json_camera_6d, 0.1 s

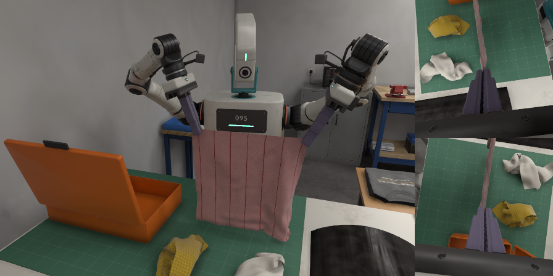R -31 -23 909, 34 92 22, -34 33 -88, 2. L 268 6 805, -40 80 45, 34 -33 88, 2. Base. Camera 629, -1 -94 -34
{"right": {"position": [-0.031, -0.023, 0.909], "rotation": [0.880, -0.223, -0.420, -0.336, 0.331, -0.882], "gripper": 0.002}, "left": {"position": [0.268, 0.006, 0.805], "rotation": [-0.851, -0.504, 0.147, 0.345, -0.326, 0.880], "gripper": 0.002}, "base": [0.000, 0.000, 0.000]}

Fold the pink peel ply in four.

{"right": {"position": [-0.032, -0.023, 0.910], "rotation": [0.881, -0.219, -0.421, -0.339, 0.331, -0.881], "gripper": 0.000}, "left": {"position": [0.270, 0.006, 0.805], "rotation": [-0.853, -0.502, 0.147, 0.344, -0.327, 0.880], "gripper": 0.000}, "base": [0.000, 0.000, 0.000]}
